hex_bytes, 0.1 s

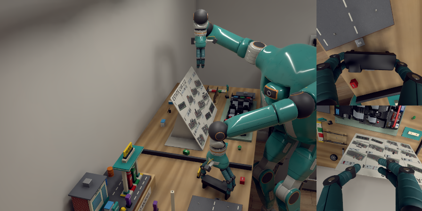R 185 558 1547, 0 100 1, -8 1 -100, 40, tips 0 -29 145, 12 28 147, -12 28 147. L 180 838 957, 0 100 0, -74 0 67, 105, tips 0 63 146, 12 -60 147, -12 -59 147. Base. Camera 1688, -3 46 89, 100 6 0

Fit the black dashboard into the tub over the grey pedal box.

800800800800800800AFB8008008008008008008008008008017FE79B80080080048D800800800800800800800800800800800800
